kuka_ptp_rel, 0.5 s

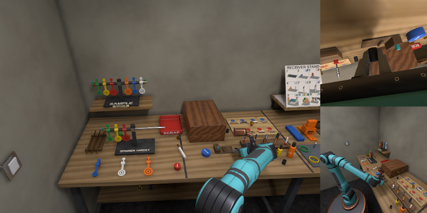R joints 74 -17 130 59 62 -91, 348 -385 55, 79 -4 -61, 12 99 10, 19. Base. Camera -215 454 939, 74 -42 -52, -51 -86 -4

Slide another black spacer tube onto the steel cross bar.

PTP_REL {A1 -10.21, A2 -1.41, A3 1.35, A4 12.60, A5 1.34, A6 14.01}
GRIP(0.0)
